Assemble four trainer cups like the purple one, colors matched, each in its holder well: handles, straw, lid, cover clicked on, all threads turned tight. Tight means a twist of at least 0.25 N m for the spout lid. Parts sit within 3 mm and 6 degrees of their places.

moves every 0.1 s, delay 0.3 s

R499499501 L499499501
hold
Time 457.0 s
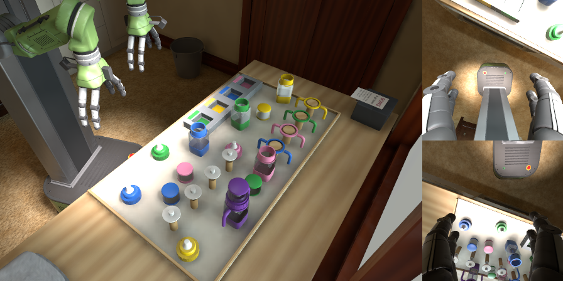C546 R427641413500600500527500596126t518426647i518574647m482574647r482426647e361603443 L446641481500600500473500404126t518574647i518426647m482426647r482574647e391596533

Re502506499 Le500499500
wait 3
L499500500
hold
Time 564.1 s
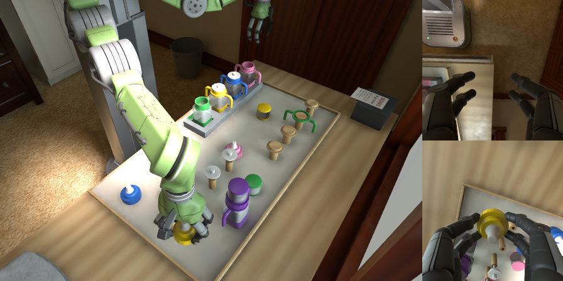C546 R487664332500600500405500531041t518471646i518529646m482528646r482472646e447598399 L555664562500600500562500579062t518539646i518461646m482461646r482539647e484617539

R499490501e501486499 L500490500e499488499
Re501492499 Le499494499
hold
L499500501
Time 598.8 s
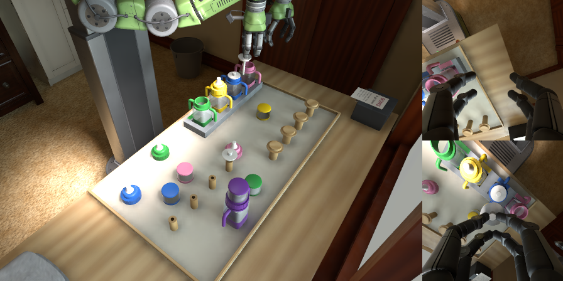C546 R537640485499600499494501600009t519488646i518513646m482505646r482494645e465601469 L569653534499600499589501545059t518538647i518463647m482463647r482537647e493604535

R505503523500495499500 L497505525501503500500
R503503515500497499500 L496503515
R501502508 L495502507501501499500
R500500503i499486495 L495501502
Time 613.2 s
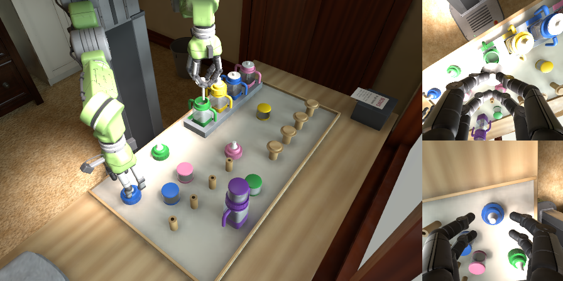C546 R443675373500600500433500574061t519462647i518538647m482538647r482462647e417612445 L497641444500600499593500537009t518512646i518487646m482494646r482506646e479604516

hold
hold
hold
hold
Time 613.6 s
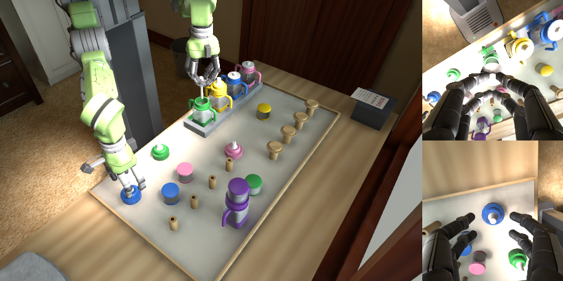C546 R443675373500600500433500574061t519462647i518538647m482538647r482462647e417612445 L496642446500600500593500537009t518512646i518487646m482494646r482506646e479605517

L500500501
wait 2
R499510501e500507500 L500509501
R499522501e500511500 L499520500e499511502
R500524501e500511499 L499528500e499504502
R500521501 L500530501
R500517502 L500528502
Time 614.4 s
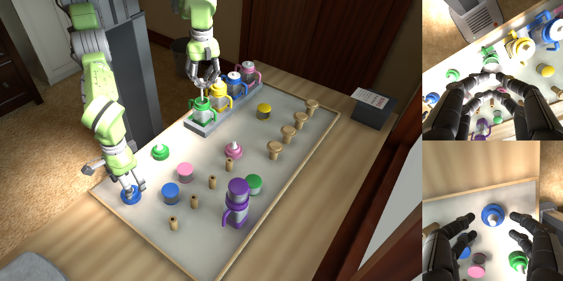C546 R443679373500600500433500574061t519462647i518538647m482538647r482462647e417613445 L496645446500600500593500537009t518512646i518487646m482494646r482506646e479606516

R500510501 L500521501
R500505500 L499515501
R500503501 L499510501
L500505501
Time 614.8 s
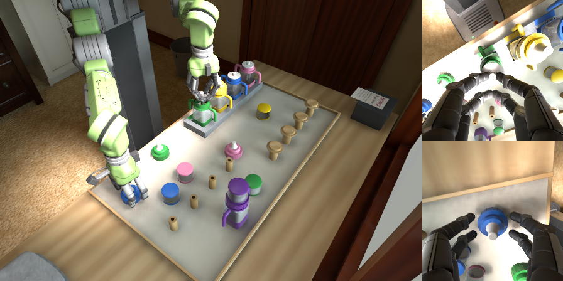C546 R443687373500600500433500574061t519462647i518538647m482538647r482462647e417617445 L496657445500600500593500537009t518512646i518487646m482494646r482506646e479610518

L500502502
hold
hold
hold
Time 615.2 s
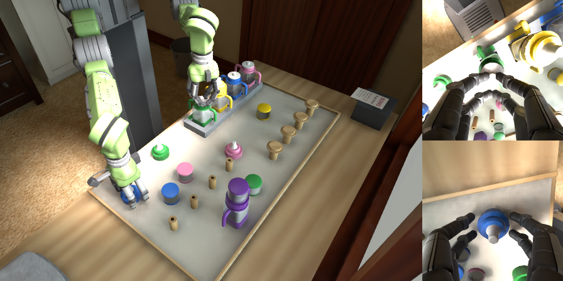C546 R443688373500600500433500574061t519462647i518538647m482538647r482462647e417618445 L496661445500600500593500537009t518512646i518487646m482494646r482506646e478613519

Rt500506500i500494500m500494500r500506500 Lt500496499i500507498m500506498r500494498
Rt500511500i500489500m500489500r500511500 Lt500499500i500501500m500501500r500499500
Rt500512500i500488500m500488500r500512500 Lt500501500i500499500m500499500r500501500
Ri500489500m500488500r500512500 L500500501t500502500i500498500m500498500r500502500
Rt500504498i500494498m500494498r500505498 Lt500502499i500498499m500498499r500502499
Rt500509497i500486496m500487496r500512497 Lt500503500i500497500m500497500r500503500
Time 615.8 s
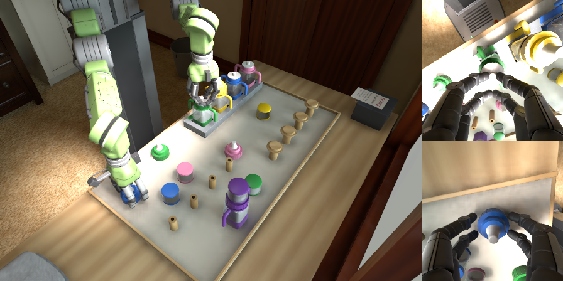C546 R443688373500600500433500574050t519467647i518533647m482534647r482466647e417618445 L496661445500600500593500537010t518513647i518487647m482494646r482506646e478613519

Rt500510496i500486495m500486495r500513495 Lt500509500i500492500m500488500r500512500
Rt500511497i500486496r500514496 Lt500514501i500486501m500482501r500518501
Rt500512497i500484496m500485496r500516496 Lt500521500i500482501m500479501r500521501
Rt499513497i500482495m500483495r500518495 Lt500521499i500478500m500480500r500520500
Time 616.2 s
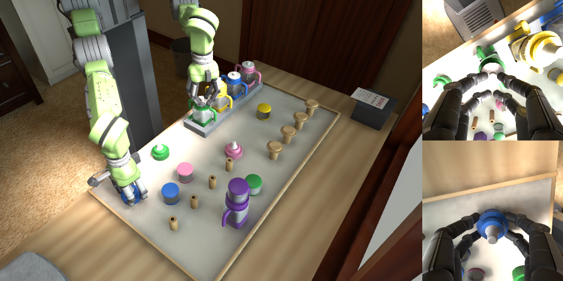C546 R443688373500600500433500574041t519471646i518529647m482528646r482471646e417618445 L496661445500600500593500537019t518517646i518482646m482488646r482512646e478613519

Rt499514496i500481494m500481494 Lt500510500i500479499m500486500r500514500
Lt500502500i500487499
Lt500498500i500499500
Li500506500
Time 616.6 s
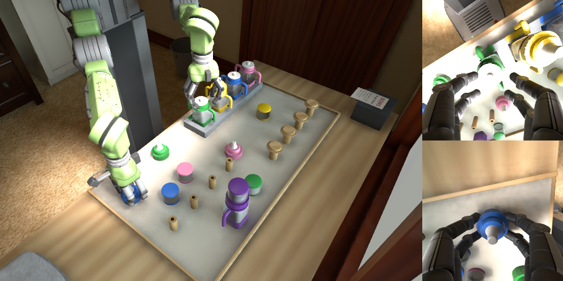C546 R443688373500600500433500574041t519472646i518529646m482528646r482472646e417618445 L496661445500600500593500537061t518540646i518463647m482467647r482533647e478613519

Lt500499500
R499498501 L500498501i500504500
R502493500500499500500
R506485499500497500500
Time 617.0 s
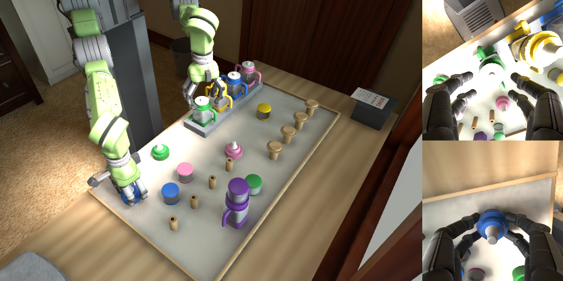C546 R443688373500600500433500574040t519472646i518528646m482528646r482472646e417618445 L496661445500600500593500537063t518539646i518460646m482462647r482538647e478613519

R514478501500494500500
R525473507500490500500
R533470513500487500500
R535470519500485500500
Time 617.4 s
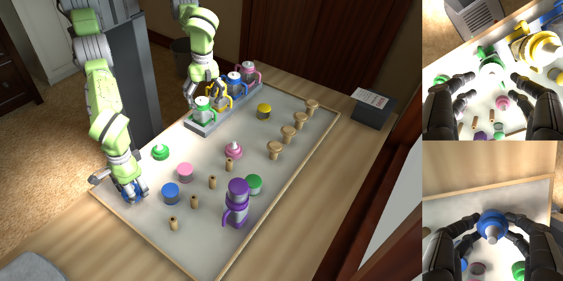C546 R445684372500600500431500572040t519472646i518528646m482528646r482472646e418617444 L496661445500600500593500537061t518539646i518461646m482462647r482538647e478613519

R535470524500484500500 L500493503
R534471527501484500500 L502482504
R533473530501483500500 L508475511500498500500e501497502
R532475533500483500500e503494503 L516473521500495500500e501494509
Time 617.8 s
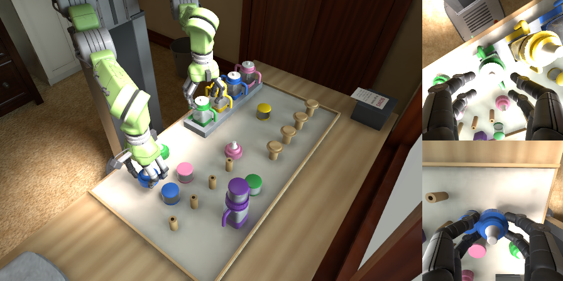C546 R459672378500600499417500556040t519472646i518528646m482528646r482472646e420613445 L496661445500600500593500537061t518539646i518461646m482462647r482538647e478613519

R529476537500483499500e503500503 L524476529500492500500e500487516
R525478540501483499500e501503504 L530484536500491500500e498487520
R521481544501482500500 L534492539501490500500
R517482545501482500500 L537496538501489500500
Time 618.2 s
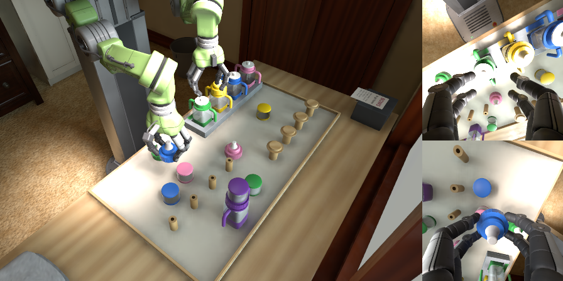C546 R476658393500600499405500530040t519472646i518528646m482528646r482472646e422609448 L503649453500600499590501543061t518538646i518461646m482462647r482538647e479609523

R512484546501482500500 L541499533501489499500
R508486547501482500500 L546500526501489499500
R507488547501482500500e491498510 L548501521501489499500
R508490547501482500500e494501507 L549501520500490499500
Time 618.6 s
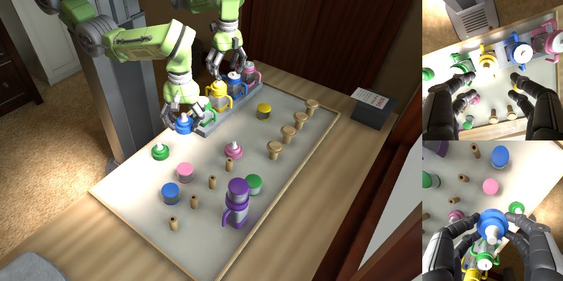C546 R483651410500600499400500507040t519472646i518528646m482528646r482472646e422608452 L517647467499600499583501555061t518538646i518461646m482462647r482538647e478607529

R512492546501482500500 L548502524500490499500
R517494544501482500500 L545502529501489499500
R521496543501482500500 L541503534501489499500
R524497542501483500500 L537504538500489499500e512498503
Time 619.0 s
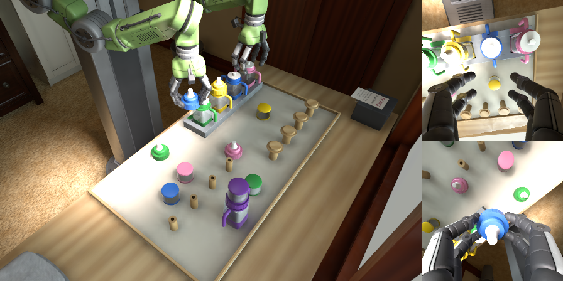C546 R487646431500600499402500479040t519472646i518528646m482528646r482472646e418607456 L538647477499600499574501568061t518538646i518462646m482462647r482538647e483607527

R526498540501483500500 L531505542500489499500e509498506
R526499539500482500500 L527506545500490499500e507500508
R526500540500482499500 L523508547501490499500
R527500540501482499500 L520508548501490499500
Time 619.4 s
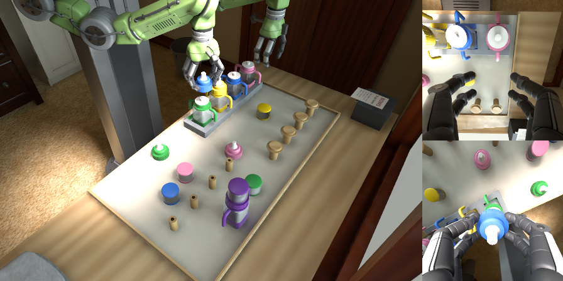C546 R499645452499600500413499451040t519472646i518528646m482528646r482472646e426604457 L557649494499600499560501580061t518538646i518462646m482462647r482538647e491606527

R527502539501482499500 L518509549501490500500
R527505539501482499500 L517510549500489500500
R526508536501483499500 L515510545500490499500
R522512531501486499500 L512509540501492499500
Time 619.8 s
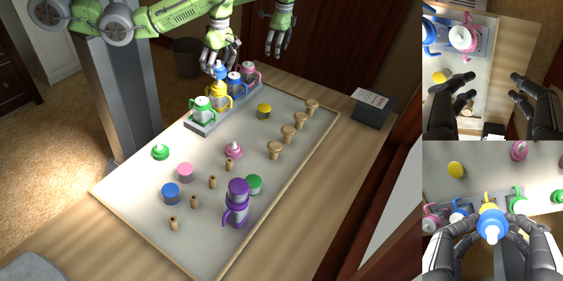C546 R509645467499600499428499431040t519472646i518528646m482528646r482472646e434603460 L566653512500600499548501587061t518538646i518462646m482462647r482538647e493607530

R517513524501489499500 L509507532501493500500
R512512517501492499500 L507505523501495499500
R508509511501495499500 L504504515501497499500
R504506506500497499500 L501502508501498500500
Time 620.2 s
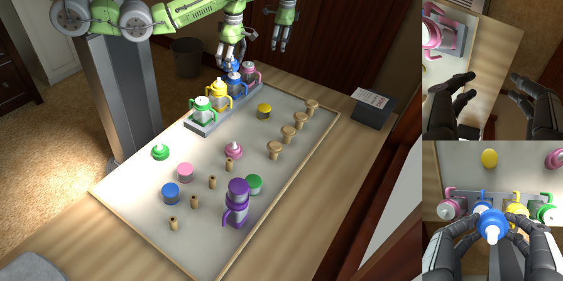C546 R520650482499600499446499416040t519472646i518528646m482528646r482472646e446603466 L573657531499600499536501593061t518538646i518462646m482462647r482538647e497609534

R501503502 L499500504
hold
hold
hold
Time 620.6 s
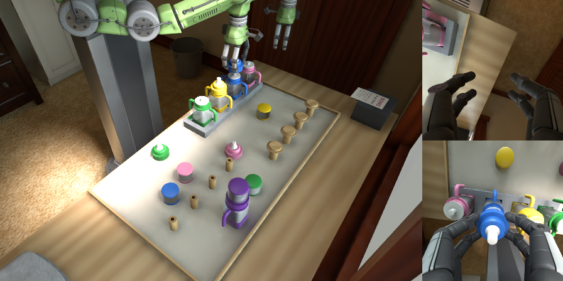C546 R524653487500600499452499412040t519472646i518528646m482528646r482472646e450605468 L575659538499600500531500595061t518538646i518462646m482462647r482538647e499610536

hold
hold
R498500498 L498498498
hold
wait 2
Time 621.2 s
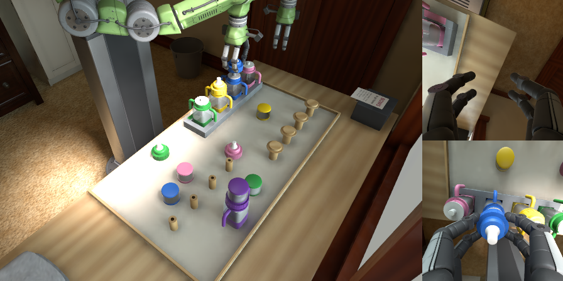C546 R524653487500600500452500412040t519472646i518528646m482528646r482472646e450605468 L575659537500600500531500595061t518538646i518462646m482462647r482538647e499610536

R495505499502499495500
R492510497503499490500
R492512497503500489500
R494512498503501489500
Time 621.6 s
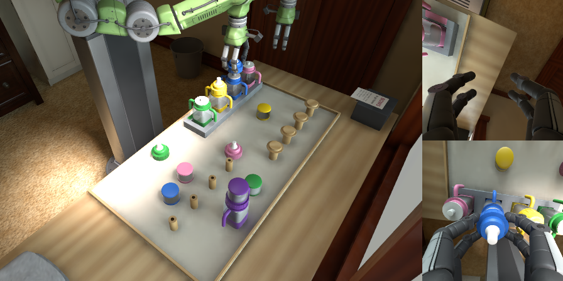C546 R523654486503600501453502412040t519472646i518528646m482528646r482472646e448607467 L575659537499600500531500595061t518538646i518462646m482462647r482538647e499610536

R497509499
R499505500500500498500
R503502501
R505501502
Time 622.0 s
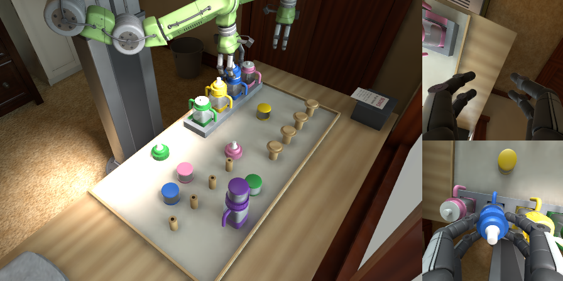C546 R521660486517598504453512412040t519472646i518528646m482528646r482472646e438614465 L574659537500600500531500595061t518538646i518462646m482462647r482538647e499610536

R504501501499500503500
R502501501499500507500
R501500500498500509500
R500501500497500509500
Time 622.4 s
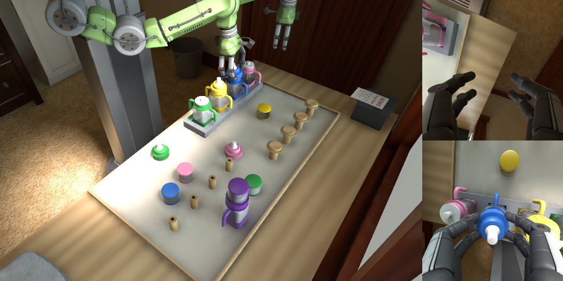C546 R523661486516599504453511412040t519472646i518528646m482528646r482472646e439614465 L575659537499600500531500595061t518538646i518462646m482462647r482538647e499610536

R499502500498500507500
R499503500499500505500m500482495r500519494
R498503500
hold
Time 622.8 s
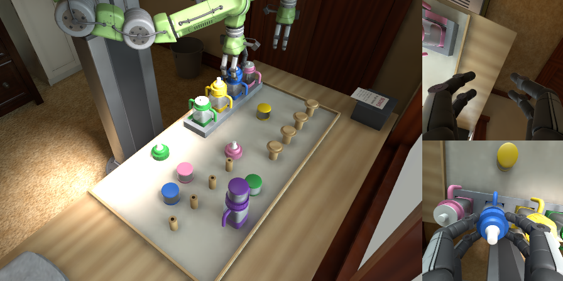C546 R524661486503600500453502412040t519472646i518528646m482528646r482472646e447610467 L575659537500600500531500595061t518538646i518462646m482462647r482538647e499610536

R497501499
hold
hold
R499502500500523500500
